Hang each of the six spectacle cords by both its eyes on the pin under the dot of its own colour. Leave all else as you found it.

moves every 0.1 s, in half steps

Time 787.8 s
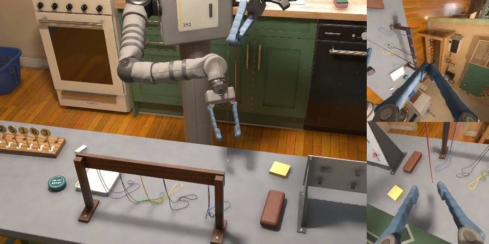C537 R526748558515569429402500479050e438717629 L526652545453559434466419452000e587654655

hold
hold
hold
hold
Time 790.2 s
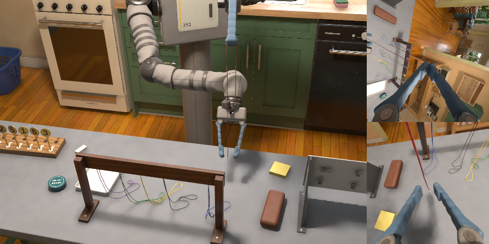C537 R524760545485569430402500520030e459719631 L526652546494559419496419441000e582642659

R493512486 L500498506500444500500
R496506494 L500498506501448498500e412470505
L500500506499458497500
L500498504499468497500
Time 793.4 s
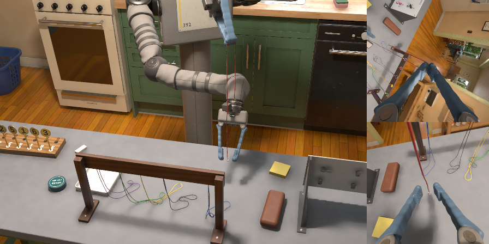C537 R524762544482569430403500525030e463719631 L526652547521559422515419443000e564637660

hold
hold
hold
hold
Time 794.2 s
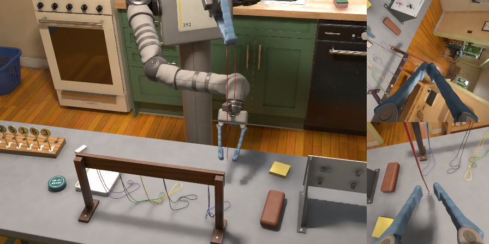C537 R524761544482569430403500525030e463719631 L526652547521559422515419443000e564637660

hold
hold
hold
hold
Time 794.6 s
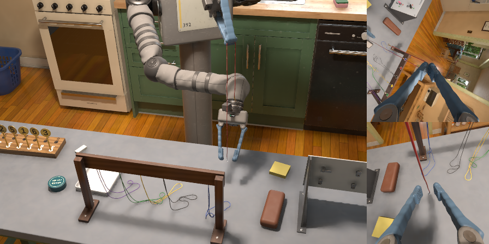C537 R524762544482569430403500525030e463719631 L526652547521559422515419443000e564637660

hold
hold
hold
hold
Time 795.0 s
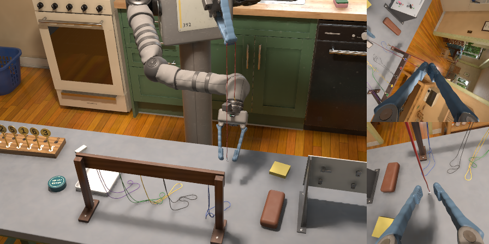C537 R524761544482569430403500525030e463719631 L526652547521559422515419443000e564637660

hold
hold
hold
hold
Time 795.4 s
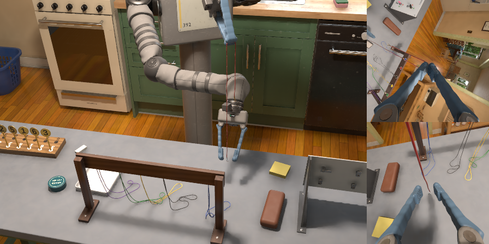C537 R524761544482569430403500525030e463719631 L526652547521559422515419443000e564637660

hold
hold
hold
hold
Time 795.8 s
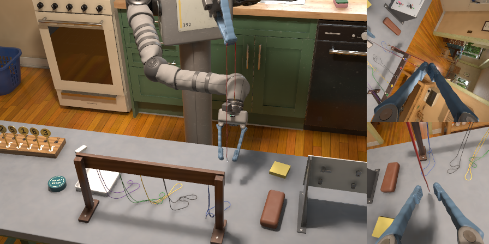C537 R524761544482569430403500525030e463719631 L526652547521559422515419443000e564637660

hold
hold
hold
hold
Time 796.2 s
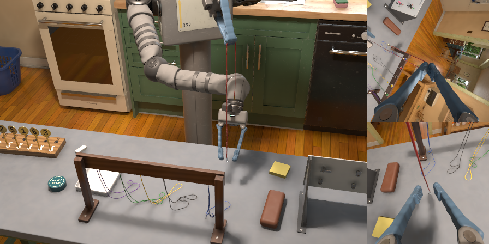C537 R524762544482569430403500525030e463719631 L526652547521559422515419443000e564637660

hold
hold
hold
hold
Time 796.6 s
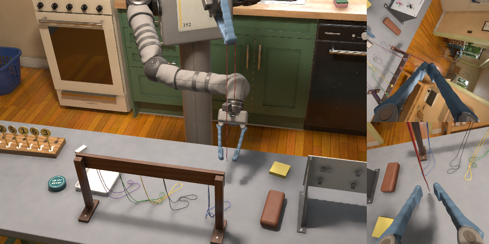C537 R524761544482569430403500525030e463719631 L526652547521559422515419443000e564637660

hold
hold
hold
hold
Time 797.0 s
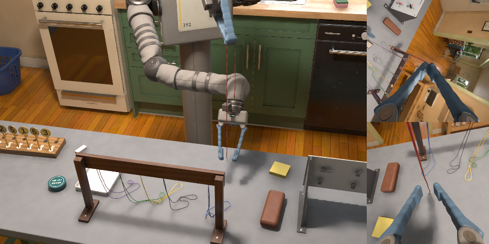C537 R524762544482569430403500525030e463719631 L526652547521559422515419443000e564637660

hold
R500500500500500500486
R498500499
hold
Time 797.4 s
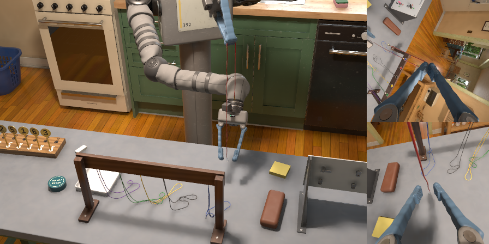C537 R524761544482569430403500525028e463719631 L526652547521559422515419443000e564637660

R496500500
R496500500500500500481
hold
hold
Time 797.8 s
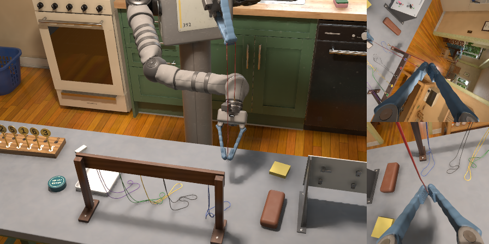C537 R523761544482569430403500524001e462719631 L526652547521559422515419443000e564637660

hold
hold
hold
hold
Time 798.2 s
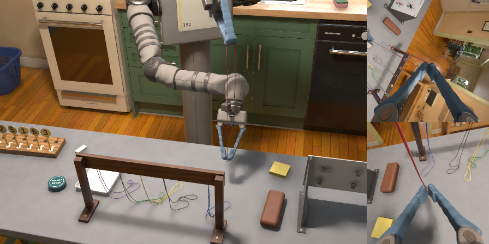C537 R523761544482569430403500525001e462719631 L526652547521559422515419443000e564637660

hold
hold
hold
hold
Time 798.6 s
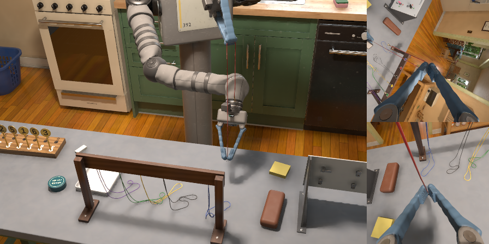C537 R523761544482569430403500525001e462719631 L526652547521559422515419443000e564637660

hold
hold
hold
hold
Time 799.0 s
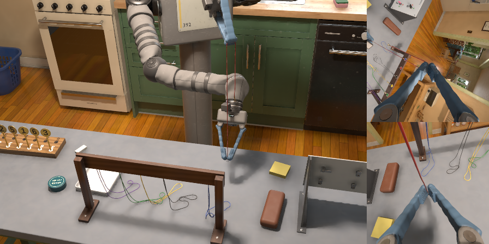C537 R523761544482569430403500525001e462719631 L526652547521559422515419443000e564637660

hold
hold
hold
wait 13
R492496499501492509500 L499504497
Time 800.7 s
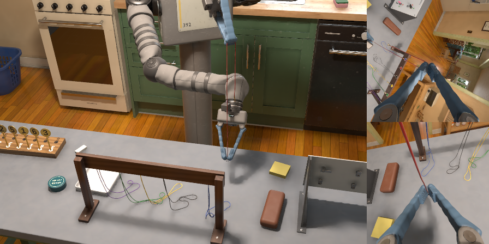C537 R523761544482569430403500524001e462719631 L526652547521559422515419443000e564637660

R483492499499480523500e478490491 L498508495
R467484497499462545500e458484487 L497516490504500500500
R454478496497446566500e442478483 L497522486506500500500
R444474494498436584500e434474482 L495528481
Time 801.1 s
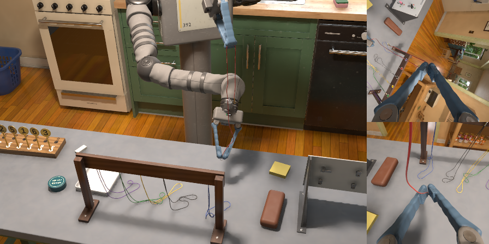C537 R519759544481564426402480508001e457717629 L526654546521560423516420442000e562639659

R438472492498432594500e430466482 L493532480506500502500
R437470491499434601500e435460484 L498542480506500502500
R437466489501436604500e439454486 L501552481507500503500
R440462484502440607500e450448486 L507572483508500501500
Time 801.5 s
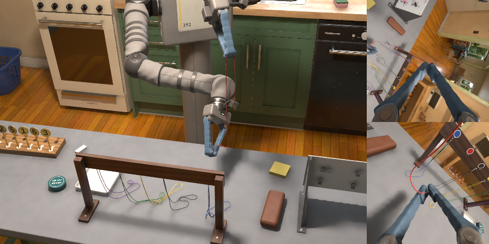C537 R508754542479550416437427472001e445711627 L526662542520564425517423439000e559643657

R444460479503444609500e458442487 L513590484508500501500
R448456474501448613500e468438489 L519604486510500502500
R450454473500452615500e474436489 L521610487509500504500
R449452471502458616500e480436492 L520614489509500504500
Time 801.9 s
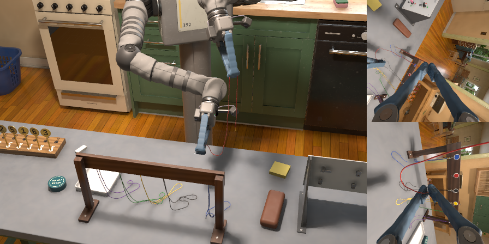C537 R500747539477538410493408462001e439702625 L528676540519567428517426435000e563649653

R450450469504462616500e485436494 L520614489510500502500
R452452465505466619500e493438495 L520616489510500502500
R454458459504470621500e503442497 L520614489510500502500
R462466445504474621500e523452496 L521610487509500504500
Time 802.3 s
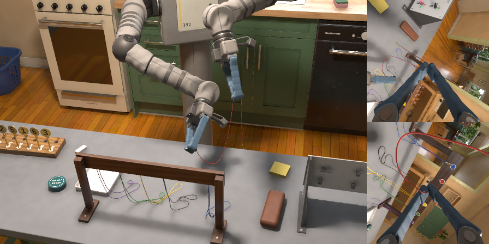C537 R491739532475522406565432467001e437691624 L532697538518571432518430431000e567656650

R471474430503480620500 L520604489507500503500
R480484416504484612500e548500498 L515586491507500503500
R485490410504490601500e545530501 L511564494
R487496417503492577500e538538503 L506536496
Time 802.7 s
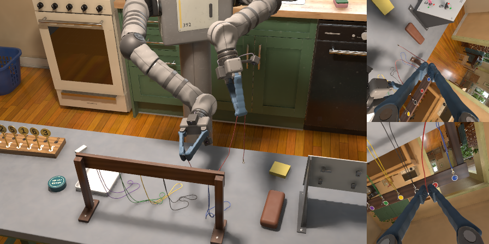C537 R488736519474508404595484473001e444690623 L534710536517574435519433428000e569664648

R488498430501496550500e529538503
R491498449500496526500e516530502
R492500467e507524503
R495502481
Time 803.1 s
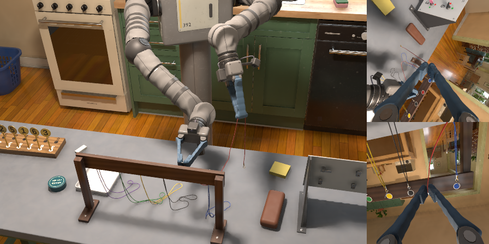C537 R486736510474504403597500474001e448695624 L534711536517574435519433428000e569665648

hold
R499500497500500500500
hold
hold
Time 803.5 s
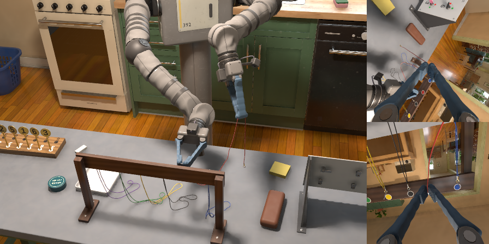C537 R486736510475504403597500475001e448696624 L534711536517574435519433428000e569665648

hold
hold
hold
hold
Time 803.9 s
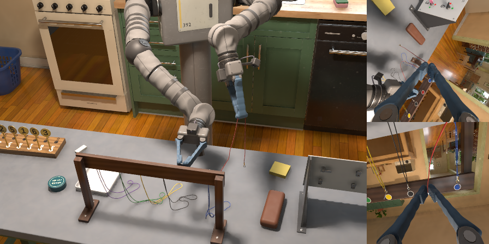C537 R486736510474504403597500474001e448696624 L534711536517574435519433428000e569665648

hold
hold
hold
hold
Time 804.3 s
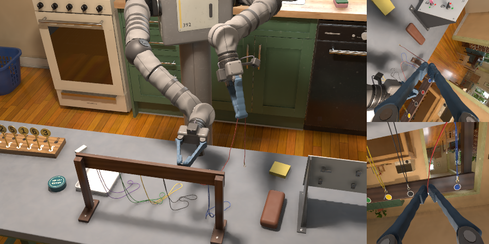C537 R486736510474504403597500474001e448696624 L534711536517574435519433428000e569665648

hold
R503500499
R508500497
R512498496
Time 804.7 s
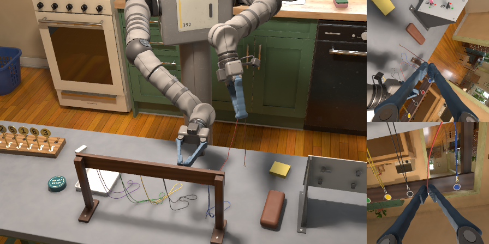C537 R487736509474504403597500474001e449696624 L534711536517574435519433428000e569665648

R515498495
R516498493
R512500492
R507502492
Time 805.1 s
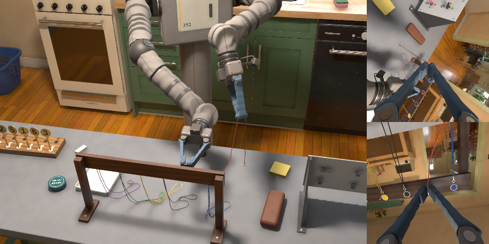C537 R489736508474504403597500474001e452697624 L534711536517574435519433428000e569665648

R503504493
R499506491
R497508490
R496508488
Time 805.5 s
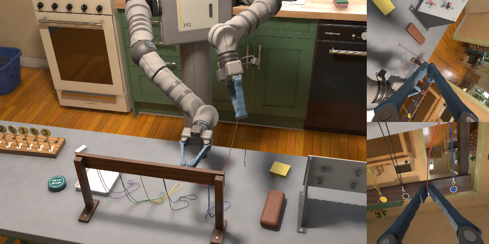C537 R489737507474504403597500474001e454698625 L534711536517574435519433428000e569665648

R496508488
R497510486
R497510486
R496510488
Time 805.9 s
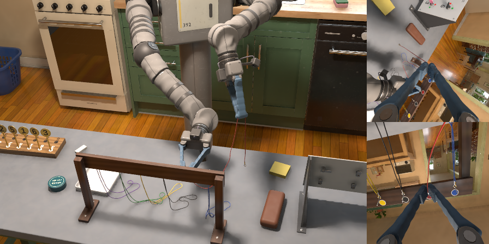C537 R488738505474504403597500474001e456700625 L534711536517574435519433428000e569665648

R497508490
hold
hold
hold
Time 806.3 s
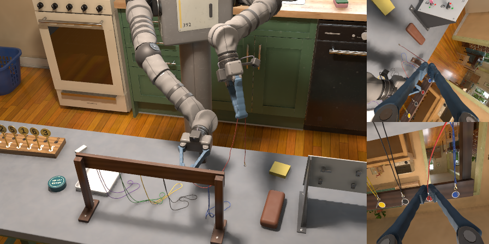C537 R488739504474504403597500474001e457701625 L534711536517574435519433428000e569665648

hold
hold
hold
hold
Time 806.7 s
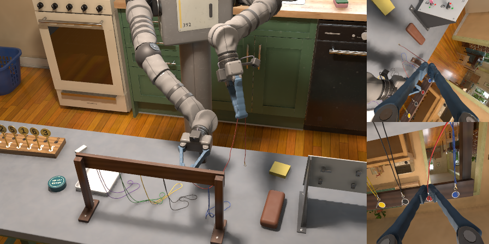C537 R488739504474504403597500474001e457701625 L534711536517574435519433428000e569665648

hold
hold
hold
hold
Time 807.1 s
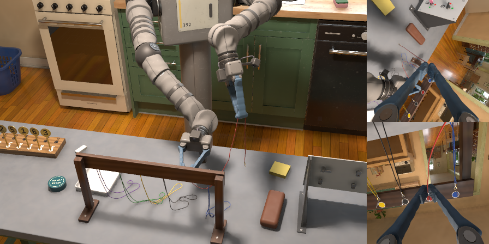C537 R488739504474504403597500474001e457701625 L534711536517574435519433428000e569665648

hold
hold
hold
hold
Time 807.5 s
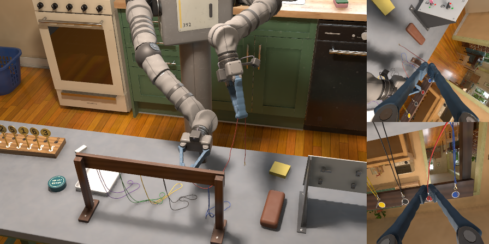C537 R488739504474504403597500474001e457701625 L534711536517574435519433428000e569665648

hold
hold
hold
hold
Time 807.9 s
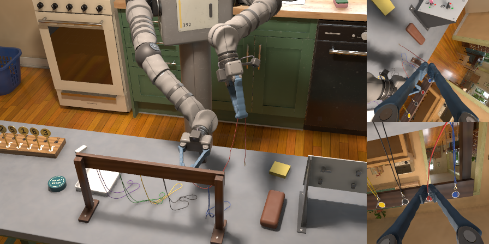C537 R488739504474504403597500474001e457701625 L534711536517574435519433428000e569665648

hold
hold
hold
hold
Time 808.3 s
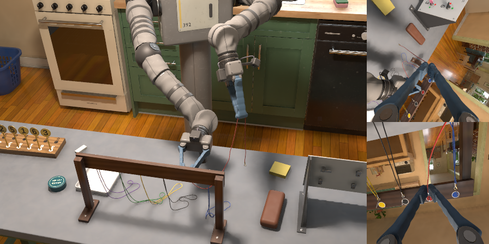C537 R488739504474504403597500474001e457701625 L534711536517574435519433428000e569665648

hold
hold
hold
hold
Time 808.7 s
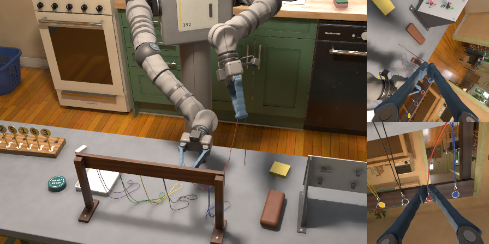C537 R488739504474504403597500474001e457701625 L534711536517574435519433428000e569665648

hold
hold
hold
hold
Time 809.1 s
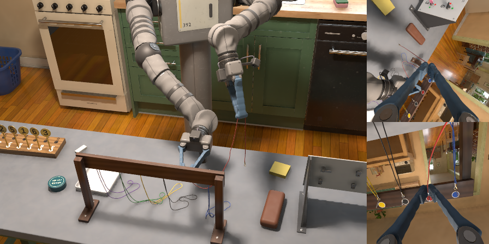C537 R488739504474504403597500474001e457701625 L534711536517574435519433428000e569665648

hold
hold
hold
hold
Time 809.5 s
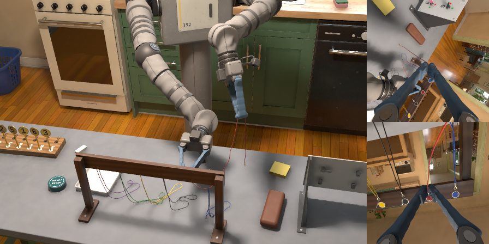C537 R488739504474504403597500474001e457701625 L534711536517574435519433428000e569665648

hold
hold
hold
hold
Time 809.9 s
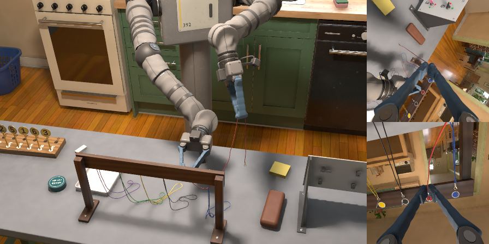C537 R488739504474504403597500474001e457701625 L534711536517574435519433428000e569665648

hold
hold
hold
hold
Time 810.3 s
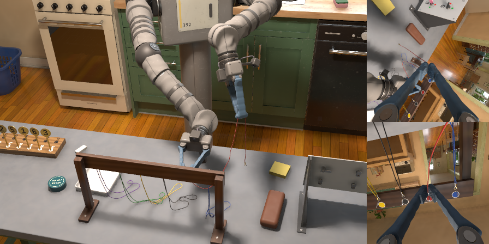C537 R488739504474504403597500474001e457701625 L534711536517574435519433428000e569665648

hold
hold
hold
R498502499500500500510
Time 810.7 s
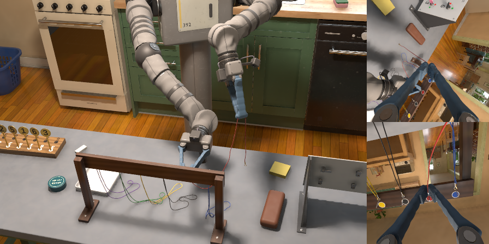C537 R488739504474504403597500474001e457701625 L534711536517574435519433428000e569665648

R498502499500500500507
hold
R500500500
hold
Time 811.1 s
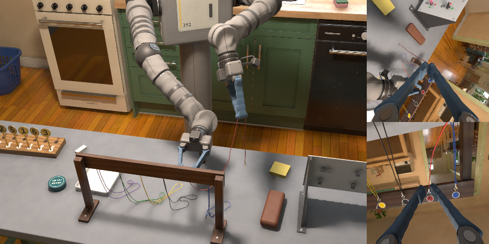C537 R488739504474504403597500474013e457701625 L534711536517574435519433428000e569665648

R503502503
R503504508
R505506519
R506508528
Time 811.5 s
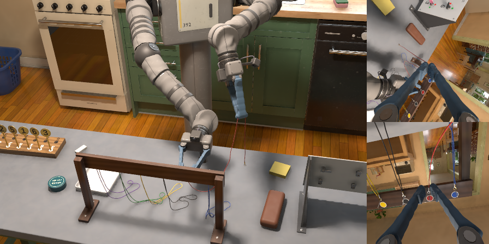C537 R488740505475504403597500474013e456701625 L534711536517574435519433428000e569665648

R504500543
R504488554
R503472566500500496500e441462491
R505462573498500488500e436460493
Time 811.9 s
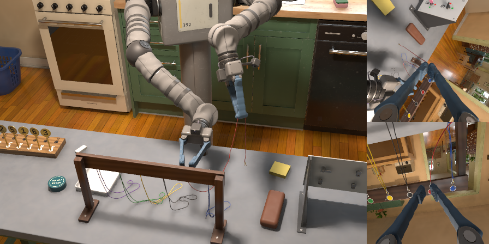C537 R489739513475504403597499475013e449698624 L534711536517574435519433428000e569665648

R510462575498500467500e435466495
R520472573499500444500e440484499
R528484568500502416500e447502502
R538494565499506396500e453520504
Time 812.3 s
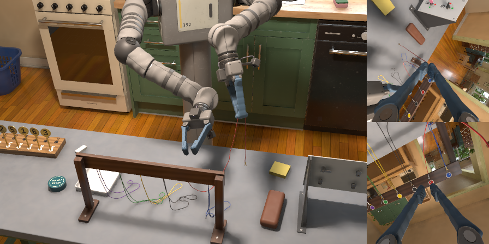C537 R492734526478512403591467475013e439694624 L534711536517574435519433428000e569665648

R541500562500510385500e461532506
R544502561502514380500e469542507
R545504559504518380500e477546508
R546504558507522382500e487552510
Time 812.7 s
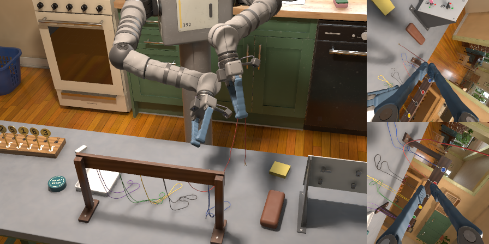C537 R500734536484527405549419468013e433700625 L534711536517574435519433428000e569665648

R552512552509528383500e504556510
R561518542511532383500e522560509
R570528531512538386500e543562511
R578536521514542387500e557562513
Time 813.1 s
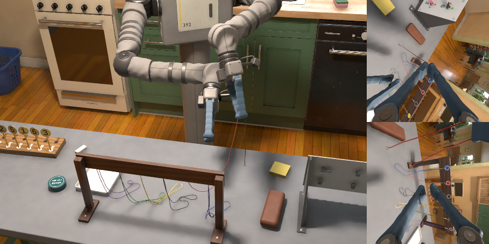C537 R509737543489542410484410460013e435709626 L534711536517574435519433428000e569665648

R581540514515546389500e570560514
R583542513516550392500e575556518
R583542513517554395500e582552521
R583542513521558396532e586546522
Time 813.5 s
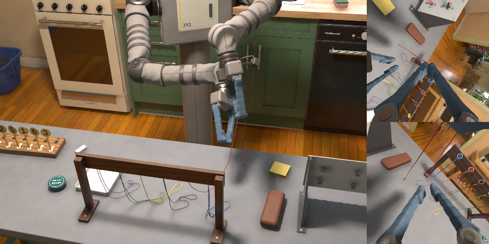C537 R523744545495556417426442466013e448718629 L534711536517574435519433428000e569665648

R582542512521560401500e589538526
R580540511523562408500e589528526
R567534510520554426500
R551526508516542444500
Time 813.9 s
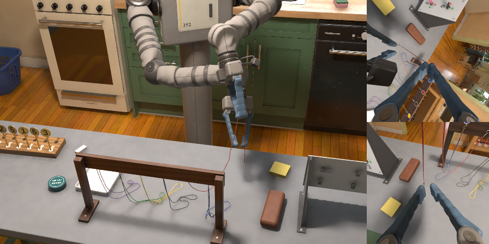C537 R535750547499567426401489491013e462723633 L534711536517574435519433428000e569665648

R530516506509526467500
hold
R506502502500504494500
hold
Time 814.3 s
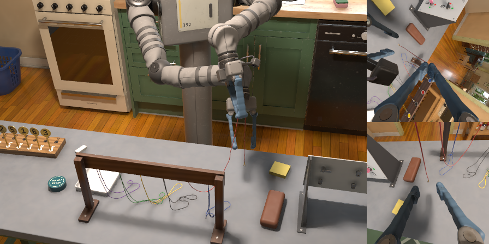C537 R538751547500569428400500499045e467724634 L534711536517574435519433428000e569665648

hold
hold
hold
hold
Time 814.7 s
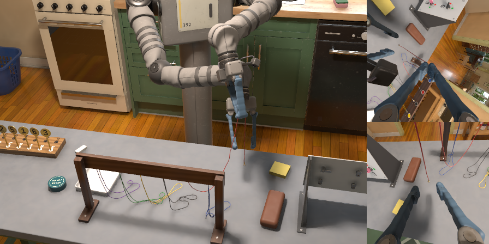C537 R538751547501569428400500499045e467724634 L534711536517574435519433428000e569665648

hold
hold
hold
R500504494500502500485
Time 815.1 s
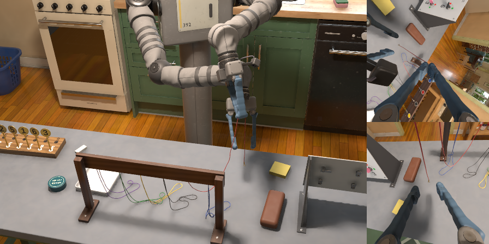C537 R538751547501569428400500499045e466724634 L534711536517574435519433428000e569665648

R500510485
R500518470500504500500
R498524458500506500500
R497528449500508500500
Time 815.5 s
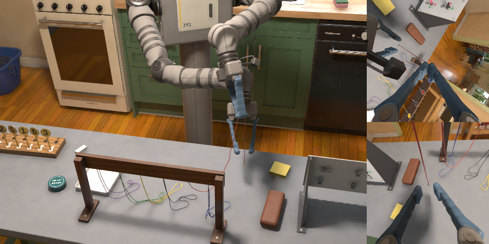C537 R538754542498569428400500502030e469722634 L534711536517574435519433428000e569665648

R497530449500508500500
R496526457500508500500
R498518469
R499512482
